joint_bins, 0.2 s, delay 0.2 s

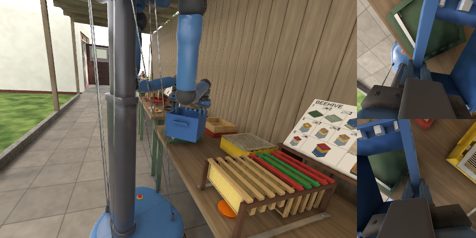R joints -22 -2 105 1 -89 -3, 447 -62 929, 21 10 -97, 43 -90 0, 18. L joints -17 -10 114 0 -103 42, 358 131 926, 0 0 -100, 43 -90 0, 18. Torso joints 809. Base. Camera -467 -754 1227, 67 68 -29, 73 -68 9

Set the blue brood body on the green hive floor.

128 128 128 128 128 128 1 128 128 128 128 128 128 2 128 130 127 137
